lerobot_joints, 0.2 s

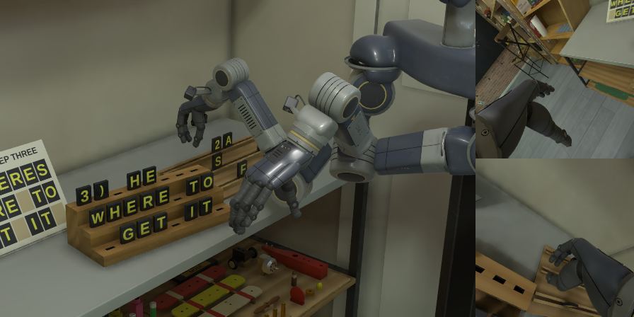R joints 33 38 15 104 -25 -100 10, 376 -566 160, 3 -7 -100, 31 -95 8, 21, tips 15 29 124, 24 65 125, 6 65 125, -10 40 66, -21 40 59. L joints -56 76 53 104 -60 -98 -32, 505 114 261, 0 0 -100, -100 0 0, 96, tips 15 12 123, 21 -106 124, 4 -106 125, -13 -107 122, -28 -104 102. Torso joints 562. Base. Camera 1078 1219 843, -40 -85 -36, -91 42 2
{"right_j1.pos": 32.8, "right_j2.pos": 38.2, "right_j3.pos": 15.3, "right_j4.pos": 104.5, "right_j5.pos": -24.8, "right_j6.pos": -100.0, "right_j7.pos": 9.8, "right_grip.pos": 22, "right_thumb_x.pos": 15.3, "right_thumb_y.pos": 28.8, "right_thumb_z.pos": 124.2, "right_index_x.pos": 24.0, "right_index_y.pos": 64.8, "right_index_z.pos": 125.5, "right_middle_x.pos": 6.3, "right_middle_y.pos": 64.7, "right_middle_z.pos": 125.1, "right_ring_x.pos": -9.8, "right_ring_y.pos": 40.3, "right_ring_z.pos": 65.7, "right_little_x.pos": -21.5, "right_little_y.pos": 39.5, "right_little_z.pos": 59.2, "left_j1.pos": -56.2, "left_j2.pos": 76.4, "left_j3.pos": 53.1, "left_j4.pos": 104.4, "left_j5.pos": -60.1, "left_j6.pos": -98.4, "left_j7.pos": -31.6, "left_grip.pos": 100, "left_thumb_x.pos": 15.1, "left_thumb_y.pos": 12.0, "left_thumb_z.pos": 123.1, "left_index_x.pos": 21.1, "left_index_y.pos": -105.7, "left_index_z.pos": 124.2, "left_middle_x.pos": 4.0, "left_middle_y.pos": -106.2, "left_middle_z.pos": 125.3, "left_ring_x.pos": -12.5, "left_ring_y.pos": -106.9, "left_ring_z.pos": 121.5, "left_little_x.pos": -28.1, "left_little_y.pos": -104.4, "left_little_z.pos": 102.2, "t1.pos": 562.0, "forward.pos": 0.0, "left.pos": 0.0, "turn_left.pos": 0.0}

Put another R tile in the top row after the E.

{"right_j1.pos": 39.1, "right_j2.pos": 36.6, "right_j3.pos": 18.9, "right_j4.pos": 105.8, "right_j5.pos": -18.8, "right_j6.pos": -98.1, "right_j7.pos": 1.6, "right_grip.pos": 22, "right_thumb_x.pos": 14.8, "right_thumb_y.pos": 28.9, "right_thumb_z.pos": 124.2, "right_index_x.pos": 24.0, "right_index_y.pos": 64.9, "right_index_z.pos": 125.5, "right_middle_x.pos": 6.2, "right_middle_y.pos": 64.8, "right_middle_z.pos": 125.1, "right_ring_x.pos": -9.8, "right_ring_y.pos": 40.1, "right_ring_z.pos": 65.6, "right_little_x.pos": -21.2, "right_little_y.pos": 39.5, "right_little_z.pos": 58.9, "left_j1.pos": -56.2, "left_j2.pos": 76.4, "left_j3.pos": 53.1, "left_j4.pos": 104.4, "left_j5.pos": -60.1, "left_j6.pos": -98.3, "left_j7.pos": -31.6, "left_grip.pos": 100, "left_thumb_x.pos": 15.1, "left_thumb_y.pos": 12.0, "left_thumb_z.pos": 123.1, "left_index_x.pos": 21.1, "left_index_y.pos": -105.7, "left_index_z.pos": 124.2, "left_middle_x.pos": 4.0, "left_middle_y.pos": -106.2, "left_middle_z.pos": 125.3, "left_ring_x.pos": -12.5, "left_ring_y.pos": -106.9, "left_ring_z.pos": 121.5, "left_little_x.pos": -28.1, "left_little_y.pos": -104.4, "left_little_z.pos": 102.2, "t1.pos": 562.0, "forward.pos": 0.0, "left.pos": 0.0, "turn_left.pos": 0.0}
